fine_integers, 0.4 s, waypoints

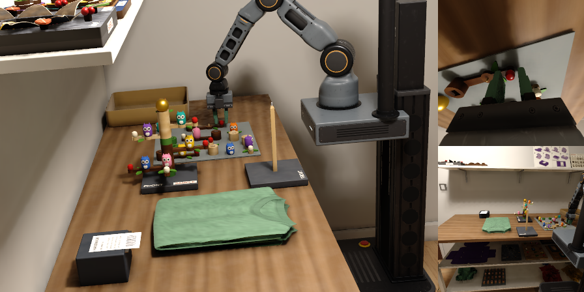R 478 -137 857, 0 0 -100, -100 8 0, 27. Base. Camera 524 2159 1594, -1 -94 -34, -100 4 -8
47773,-13709,85744,-21313,23068,92,2726,0,0,0

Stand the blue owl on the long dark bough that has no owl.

47376,-5610,89711,-22007,22337,-35,4026,0,0,-2
